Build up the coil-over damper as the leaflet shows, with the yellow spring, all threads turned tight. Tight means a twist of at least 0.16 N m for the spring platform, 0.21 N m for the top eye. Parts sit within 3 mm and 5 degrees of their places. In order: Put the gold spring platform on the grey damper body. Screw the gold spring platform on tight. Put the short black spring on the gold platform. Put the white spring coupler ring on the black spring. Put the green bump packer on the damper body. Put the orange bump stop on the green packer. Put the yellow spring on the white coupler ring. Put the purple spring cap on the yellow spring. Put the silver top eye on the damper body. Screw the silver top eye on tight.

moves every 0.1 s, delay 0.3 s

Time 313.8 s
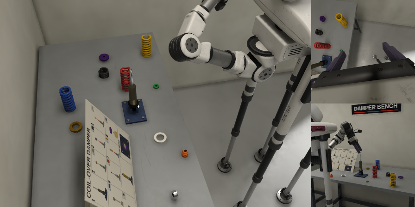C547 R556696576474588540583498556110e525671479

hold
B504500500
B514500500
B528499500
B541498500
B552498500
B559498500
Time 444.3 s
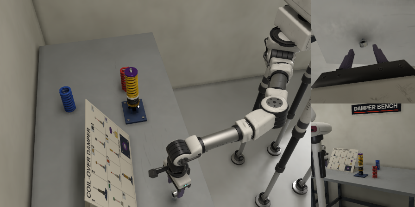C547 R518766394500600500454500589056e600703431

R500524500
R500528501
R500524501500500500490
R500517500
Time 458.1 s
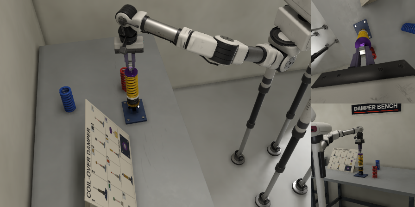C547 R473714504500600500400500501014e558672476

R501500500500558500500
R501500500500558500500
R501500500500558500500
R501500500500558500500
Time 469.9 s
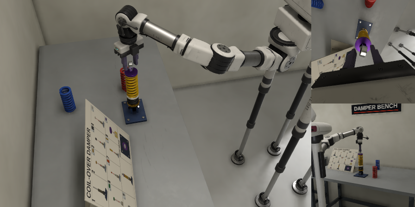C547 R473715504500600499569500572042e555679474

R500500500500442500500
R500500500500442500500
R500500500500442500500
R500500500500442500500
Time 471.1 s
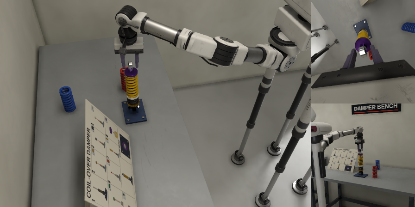C547 R473715504500600500400500490042e558672476

hold
R500500500
hold
R500500500500503500500
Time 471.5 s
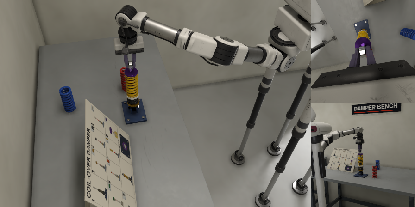C547 R473715504500600500401500484014e558672476

R500500500500517500500
R500500500500533500500
R500500500500546500500
R500500500500554500500
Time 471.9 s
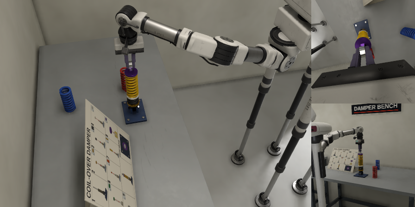C547 R473715504500600500401500488014e558672476

R500500500500558500500
R501500500500558500500
R501500500500558500500
R501500500500558500500
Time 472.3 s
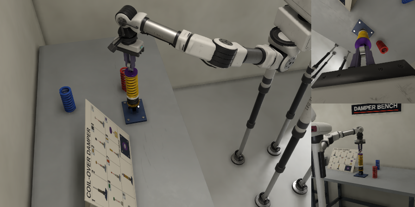C547 R473715504501600500417501556014e557674475

R501500500500558500500
R501500500500558500500
R501500499500558500500
R501500499500558500500
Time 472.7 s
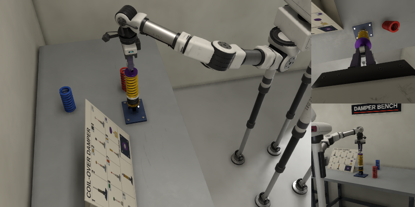C547 R473715504501600500488501599014e556677475

R501500499500558500500
R501500499500556500500
R501500499500548500500
R501500499500537500528
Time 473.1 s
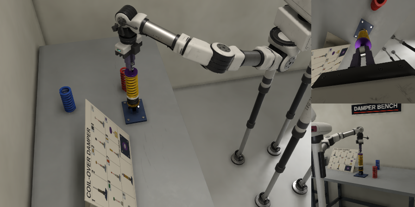C547 R473715504501600499568500573014e555679474

R501500499500520500500
R500500499500507500500
hold
hold
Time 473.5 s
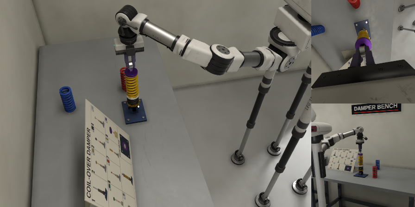C547 R473715504500600499598500518014e555681474

hold
hold
hold
R500500500500483500500
R500500500500465500500
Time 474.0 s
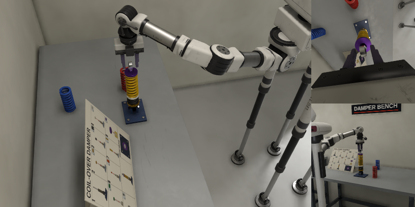C547 R473715504500600499599500516042e555681474

R500500499500453500500
R500500500500446500500
R500500500500442500500
R500500500500442500500
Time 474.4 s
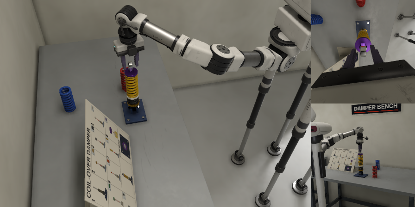C547 R473715504501600499588500548042e555680474

R500500500500442500500
R500500500500442500500
R500500500500442501500
R501500500500442500500
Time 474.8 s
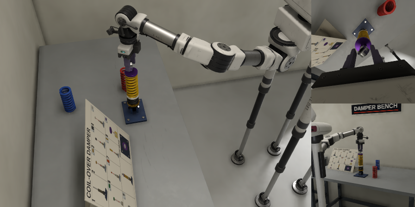C547 R473715504501600500522500597042e555678474

R501500500500442500500
R500499501500442500500
R500499500500442500500
R500500500500444500500
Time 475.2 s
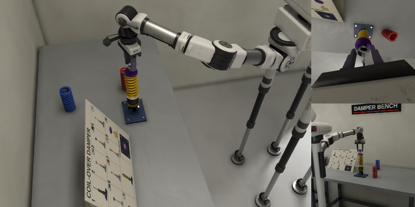C547 R473715504501600500440501580042e556676474

R500500500500453500500
R500500500500464500460
R500500500500479500460
R500500500500493500460
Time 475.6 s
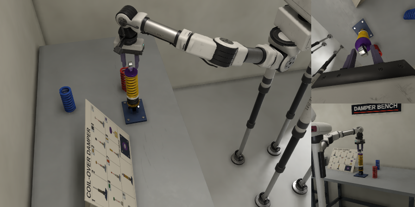C547 R473715504500600500400500509042e557673475

hold
R500500500500500500465
hold
R500500500
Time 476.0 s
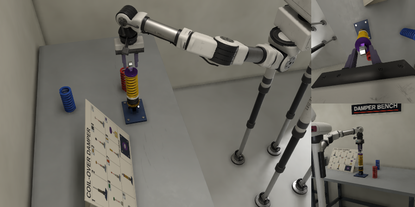C547 R473715504500600500401500484028e558672476

hold
R500500500500503500500
R500500500500517500500
R500500500500533500500
R500500500500546500500
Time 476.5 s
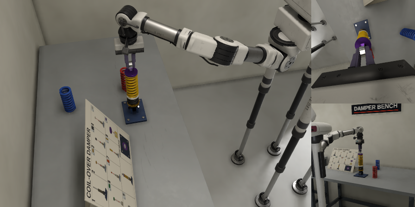C547 R473715504500600500401500484014e558672476

R500500500500554500500
R500500500500558500500
R500500500500558500500
R500500500500558500500
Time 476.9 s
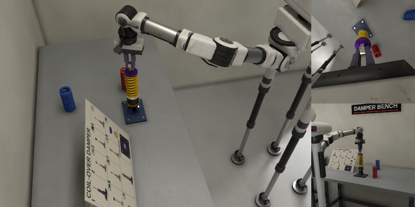C547 R473715504500600500404501527014e557674475

R500500500500558500500
R501500500500558500500
R501500500500558500500
R501500499500558500500
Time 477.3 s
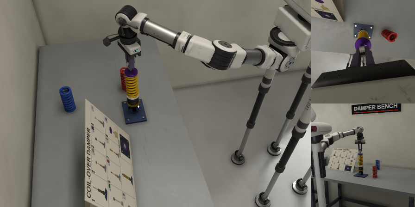C547 R473715504501600500457501590014e556676475

R501500499500558500500
R500500499500558500500
R500500499500556500500
R500500499500548500500
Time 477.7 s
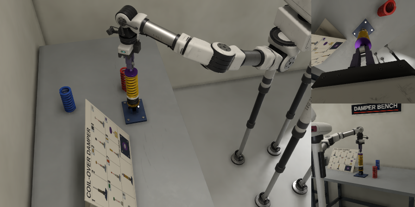C547 R473715504500600500541500591014e555679474

R500500499500537500528
R500500499500520500500
R500500499500507500500
hold
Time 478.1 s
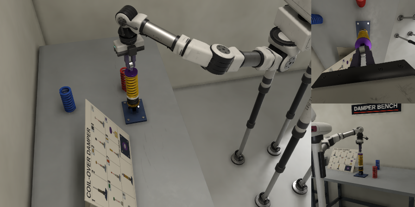C547 R473715504500600499594500534014e555681474

hold
hold
R500500500500497500500
R500500500500483500500
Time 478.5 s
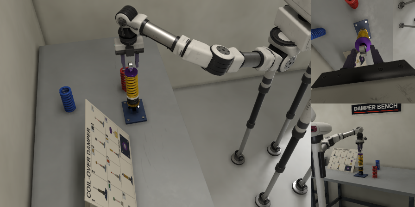C547 R473715504500600499599500516042e555681474

R500500500500467500500
R500500500500454500500
R500500500500446500500
R500500500500442500500
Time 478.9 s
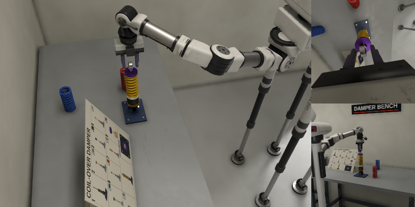C547 R473715504500600499597500526042e555681474

R500500500500442500500
R500500500500442500500
R500500500500442500500
R500500500500442500500
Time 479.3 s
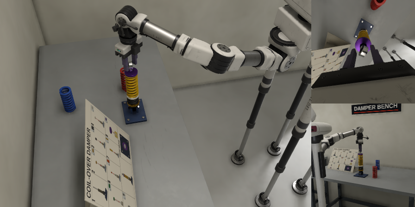C547 R473715504501600499552500585042e555679474

R501500500500442500500
R500500500500442500500
R500499500500442500500
R500500500500442500500
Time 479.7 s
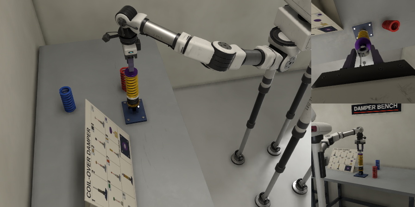C547 R473715504501600500469501595042e556677475

R500500500500444500500
R500500500500452500500
R500499501500464500460
R500500500500480500460
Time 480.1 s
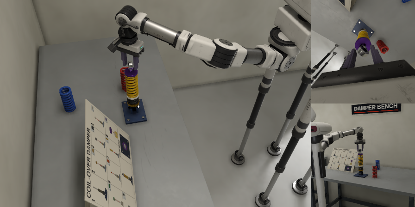C547 R473715504501600500407501538042e557674475

R500500500500493500460
hold
hold
R500500500500500500470
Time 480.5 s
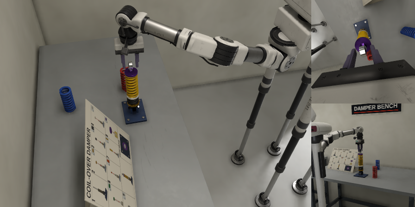C547 R473715504500600500401500486042e558672476

hold
hold
R500500500500503500500
R500500500500517500500
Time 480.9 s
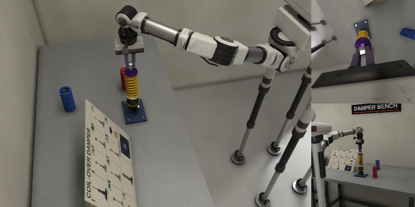C547 R473715504500600500401500484014e558672476

R500500500500533500500
R500500500500546500500
R500500500500554500500
R500500500500557500500
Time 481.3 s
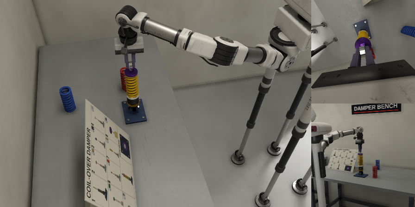C547 R473715504500600500400500494014e557673476

R500500500500558500500
R501500500500558500500
R501500500500558500500
R501501500500558500500
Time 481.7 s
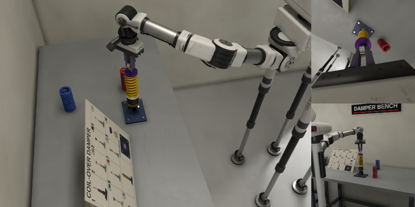C547 R473715504501600500423501564014e556675475

R501501500500558500500
R501501499500558500500
R501501499500558500500
R501501499500558500500
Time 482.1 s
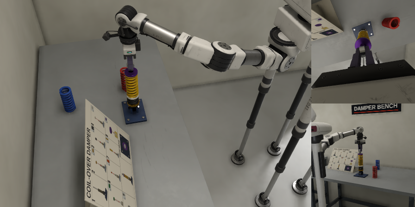C547 R473715504501600500499500600014e556678474

R501501499500557500500
R501501499500548500500
R500501499500536500528
R500501499500520500500
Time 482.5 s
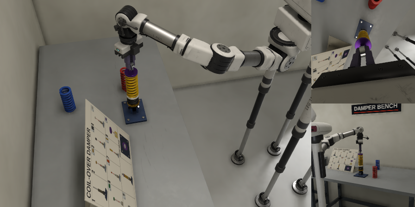C547 R473715504500600499575500566014e555680474

R500501499500507500500
hold
hold
hold
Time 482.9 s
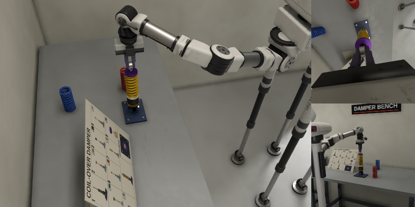C547 R473715504500600499599500517014e555681474

hold
hold
R500499500500483500500
R500499500500465500500
R500500500500453500500
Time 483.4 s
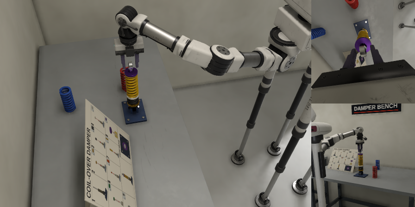C547 R473715504500600499599500516042e555681474

R501500500500447500500
R501500500500443500500
R500500500500442500500
R500500500500442500500
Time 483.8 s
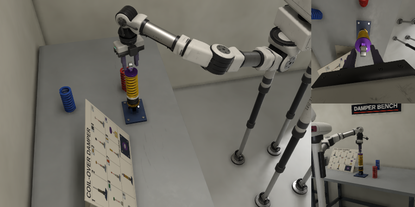C547 R473715504501600499583500556042e555680474

R500500500500442500500
R500500500500442500500
R500500500500442500500
R500500500500442500500
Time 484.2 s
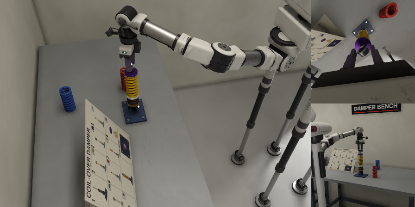C547 R473715504501600500512500599042e556678474

R500499500500442500500
R500499500500442500500
R500500500500444500500
R500501500500452500500
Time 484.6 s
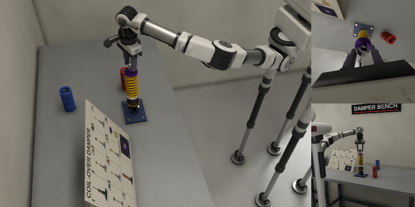C547 R473715504501600500432501573042e556676475

R500500500500464500460
R500500500500480500460
R500500501500493500460
R500500500
